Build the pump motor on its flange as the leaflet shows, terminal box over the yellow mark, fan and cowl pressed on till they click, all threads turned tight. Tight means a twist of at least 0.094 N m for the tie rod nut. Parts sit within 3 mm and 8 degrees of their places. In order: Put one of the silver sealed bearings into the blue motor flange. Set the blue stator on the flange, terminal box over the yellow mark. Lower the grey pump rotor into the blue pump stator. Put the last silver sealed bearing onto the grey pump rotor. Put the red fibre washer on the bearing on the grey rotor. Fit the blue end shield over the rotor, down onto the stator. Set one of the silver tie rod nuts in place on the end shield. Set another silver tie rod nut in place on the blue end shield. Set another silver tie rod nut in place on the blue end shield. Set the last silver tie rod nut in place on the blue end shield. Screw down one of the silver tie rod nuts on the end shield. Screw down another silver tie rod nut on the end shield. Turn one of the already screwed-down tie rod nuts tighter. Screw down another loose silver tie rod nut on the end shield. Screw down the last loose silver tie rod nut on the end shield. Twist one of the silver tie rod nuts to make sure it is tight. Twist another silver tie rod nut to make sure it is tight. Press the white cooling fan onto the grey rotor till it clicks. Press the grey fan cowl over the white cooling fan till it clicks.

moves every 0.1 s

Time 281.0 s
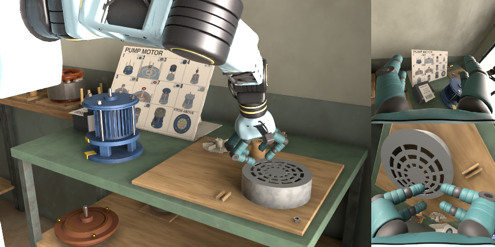C518 R539594464515596524404520481024t519480609i519520609m481520609r481480609e503510386 L370516583593507535535469412112t519566631i519434631m481434631r481566631e327568513

R529510440484500510500
R528511442483499510500
R526514447485499509500
R523517455488499507500
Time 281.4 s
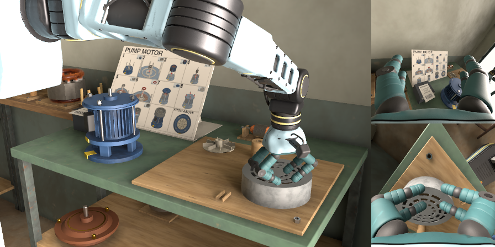C518 R549598443503600507403505478024t519480609i519520609m481520609r481480609e503510386 L370516583593507535535469412112t519566631i519434631m481434631r481566631e326568513

R516522468492500504500
R509523482
R503517492
hold
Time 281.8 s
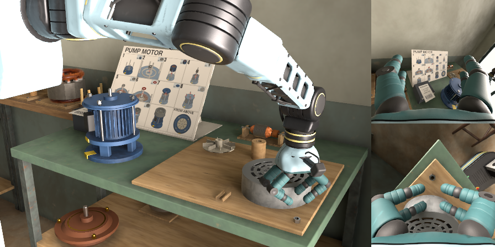C518 R553606434499600500402499478024t519480609i519520609m481520609r481480609e506510390 L370516583593507535535469412112t519566631i519434631m481434631r481566631e326568513

hold
hold
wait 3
R498500500
hold
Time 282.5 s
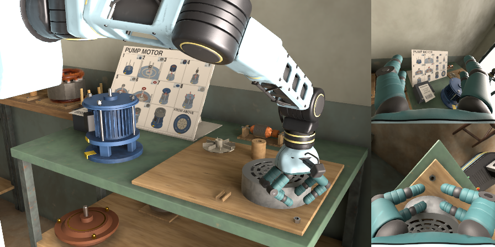C518 R553606434500600500402500478024t519480609i519520609m481520609r481480609e506510390 L370516583593507535535469412112t519566631i519434631m481434631r481566631e326568513

hold
hold
R499506499500497500500
R499513499500494500500
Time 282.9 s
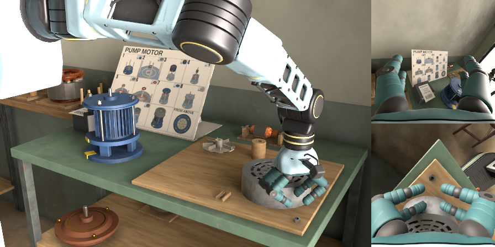C518 R553608434499600500403499476024t519480609i519520609m481520609r481480609e506510390 L370516583593507535535469412112t519566631i519434631m481434631r481566631e326568513

R499520499500493500500
R499522499500495499500
R499521499500497499500
R499516499
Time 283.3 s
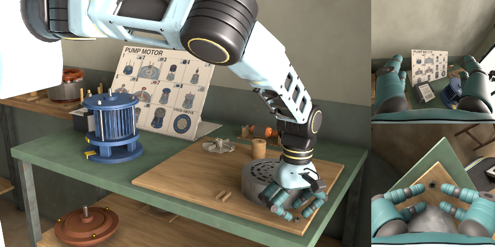C518 R553615434500600500404500471024t519480609i519520609m481520609r481480609e509511394 L370516583593507535535469412112t519566631i519434631m481434631r481566631e326568513

R499510499
hold
hold
Ri500501501m500501501
Rt500500501
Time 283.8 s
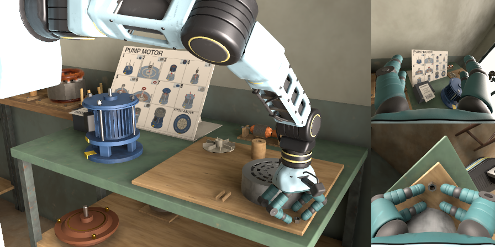C518 R553616434500600500405500470023t519480609i519519609m481519608r481480608e510511396 L369516583593507535535469412112t519566631i519434631m481434631r481566631e326568513

Rt500504501i500496501m500496501r500504501
hold
Rt500505500i500495500m500496500r500504500
Rt500505500i500495500m500495500r500505500
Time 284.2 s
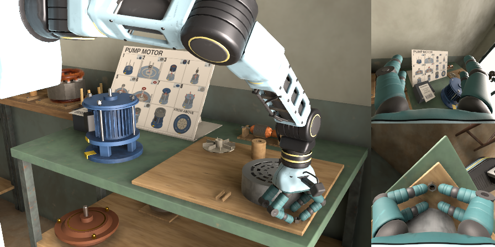C518 R553616434500600500405500470014t519485609i519515608m481515608r481484608e510511396 L369516583593507535535468412112t519566631i519434631m481434631r481566631e326568513

Rt500505500i500495500
Rt500504501i500496501m500496501r500504501
Rt500499501i500501501m500496501r500504501
Rm500496501r500504501
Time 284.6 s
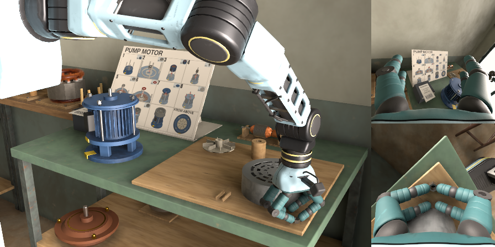C518 R553616434500600500405500470009t519487609i519513609m481510609r481489609e510511396 L369516583593507535535469412112t519566631i519434631m481434631r481566631e326568513

Rm500495500r500505500
Rm500495500r500505500
Rr500504501
Rt500501499i500498499m500499499r500501499
Rt500501500
Rt500502500i500497499
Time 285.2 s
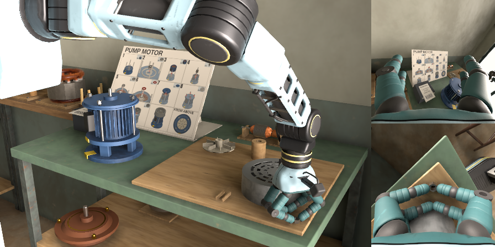C518 R553616434500600500405500470010t519487608i519513608m481507608r481493608e510511396 L369516583593507535535469412112t519566631i519434631m481434631r481566631e326568513

hold
hold
R499490500
R498477500500499500500
R494459504500496500500
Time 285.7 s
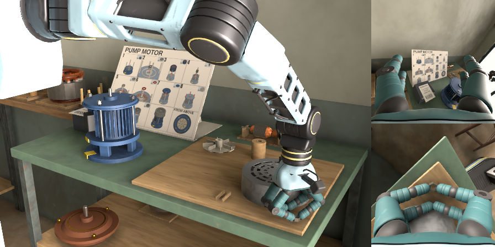C518 R553614434500600500405500470009t519488609i519513609m481507608r481493608e509511394 L370516583593507535535469412112t519566631i519434631m481434631r481566631e326568513

R487449508500493500500
R476449519500491500500
R467456530500490501500
R461467540500490501500
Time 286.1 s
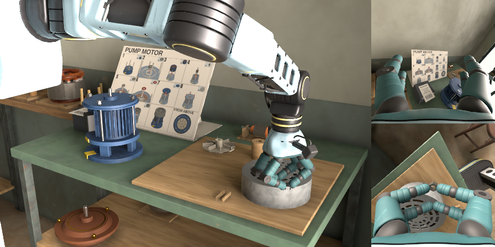C518 R546597440501600500408501461009t519487609i519513609m481507608r481493608e503509386 L369516583593507535535469412112t519566631i519434631m481434631r481566631e326568513

R459476546500491501500
R458482550500492501500
R458485551500493501500
R459485552500493500500
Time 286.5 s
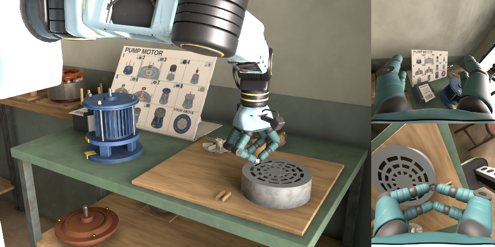C518 R534591454500600500412500453009t519487609i519513609m481507608r481493608e506508390 L370516583593507535535469412112t519566631i519434631m481434631r481566631e326568513

R459485552500494500500
R459486553500494500500
R460486552501494501500
R460486552501494501500e520499546
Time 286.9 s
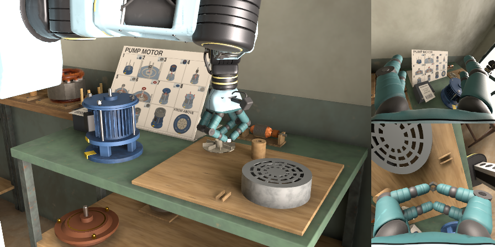C518 R518585475501600499416500446009t519487609i519513609m481507608r481493608e513509402 L370516583593507535535469412112t519566631i519434631m481434631r481566631e326568513

R460485551501495501500e517496550
R459485551501495500500
R459485550500495500500
R458485550500495500500
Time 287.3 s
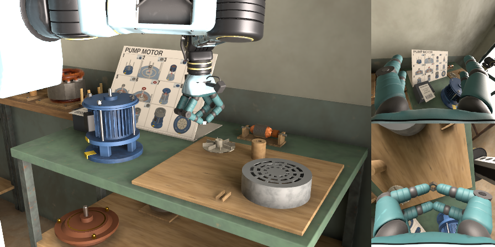C518 R504580493501600499419500441009t519487609i519513609m481507608r481493608e519508420 L370516583593507535536469412112t519566631i519434631m481434631r481566631e327568512

R457485550501495501500
R457486549501495501500e498495561
R456486548501496501500e492493561
R456486548501496500500
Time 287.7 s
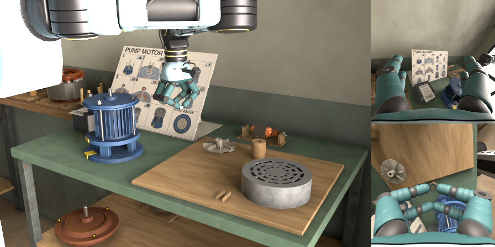C518 R489575511500600499423499436009t519487609i519513609m481507608r481493608e518506442 L370516583593507535536469412112t519566631i519434631m481434631r481566631e327568512

R454487547501496500500
R454487547501495500500
R453488545501495500500
R452489545501495500500
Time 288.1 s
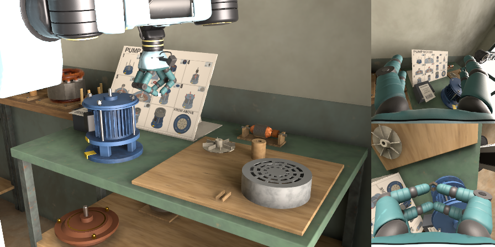C518 R473571528500600499427500432009t519487609i519513609m481507608r481493608e511505463 L369516583593507535536468412112t519566631i519434631m481434631r481566631e327568512

R451490543501495500500
R450491543501494501500
R450492541502494501500
R453494537502494500500
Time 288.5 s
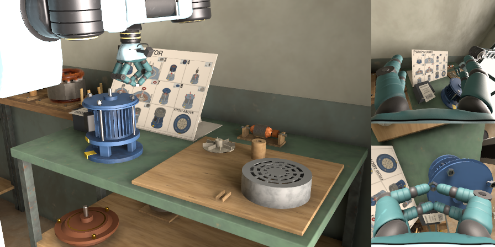C518 R456568543500600498431499427009t519487609i519513609m481507608r481493608e498505480 L369516583593507535536468412112t519566631i519434631m481434631r481566631e326568512

R458496532502494500500
R468501523t500502498i500498500
R479506515501497500500
R490506507
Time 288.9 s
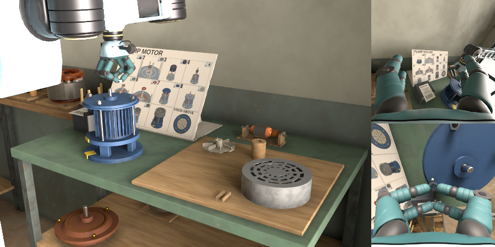C518 R443568552500600499436499424009t519488608i519513609m481507608r481493608e486506489 L369516583593507535535468412112t519566631i519434631m481434631r481566631e327568512

hold
hold
hold
hold
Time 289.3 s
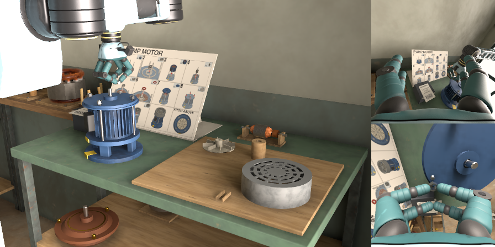C518 R442569553501600500436500423009t519488608i519514610m481507608r481493608e484506490 L369516583593507535535468412112t519566631i519434631m481434631r481566631e327568512

hold
hold
R502500498i500497497
R502500497
Rt500501500
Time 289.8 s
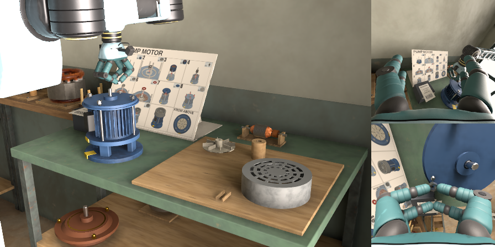C518 R443569553501600500436500423009t519488608i519513609m481507608r481493608e485506490 L369516583593507535535468412112t519566631i519434631m481434631r481566631e327568512

hold
hold
hold
hold
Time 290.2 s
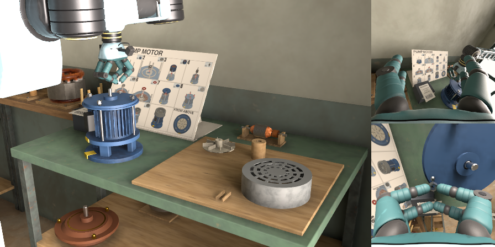C518 R443569553501600500436500423009t519488609i519513609m481507608r481493608e485506490 L369516583593507535535468412112t519566631i519434631m481434631r481566631e327568512

hold
hold
hold
R501508499
R501516499
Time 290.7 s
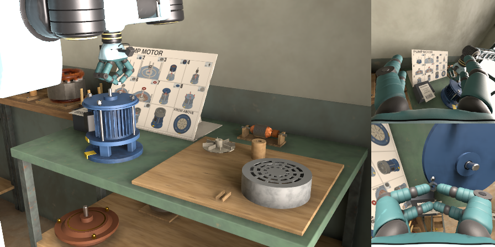C518 R443569553501600500436500423009t519488609i519513609m481507608r481493608e485507490 L369516583593507535535468412112t519566631i519434631m481434631r481566631e327568512

R501521499
R501518499
R501512499
hold
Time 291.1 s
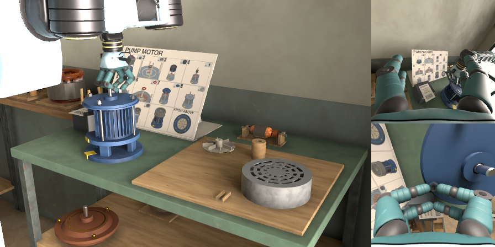C518 R443576553501600500436500423009t519488608i519513608m481507608r481493608e484510490 L369516583593507535535469412112t519566631i519434631m481434631r481566631e327568512

hold
hold
hold
R501500499500504501500t500502499i500495498m500497498r500503498
R502499500500510501500t500504498i500494497m500495497r500505497
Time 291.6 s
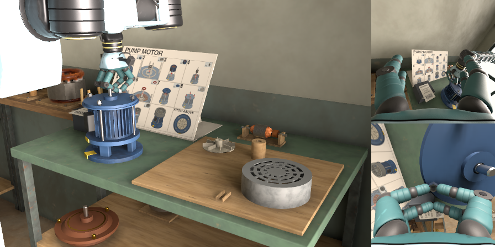C518 R443576553500600499434500425008t519488608i519513608m481506608r481493608e484510490 L369516583593507535535468412112t519566631i519434631m481434631r481566631e327568512

R503499501501522501500
R505500502501533500500
R507500502501543500500i500494497
R508500502500549500500
